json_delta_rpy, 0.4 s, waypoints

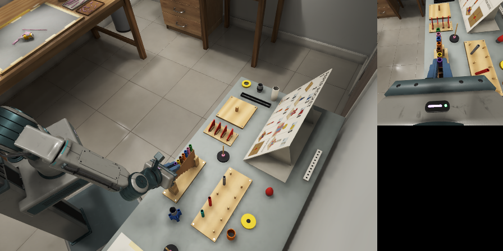R 453 -364 929, 70 26 -67, 34 -94 0, 11. Base. Camera 336 -794 1785, 25 52 -81, 82 -56 -11

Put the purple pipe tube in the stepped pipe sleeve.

{"arm": {"position": {"x": -2.6, "y": -0.9, "z": 3.9}, "rotation": {"roll": 0.1, "pitch": 0.0, "yaw": 0.0}, "grip": 0.22}, "base": {"forward": 0.1, "left": 0.0, "turn_left": 0.0}}
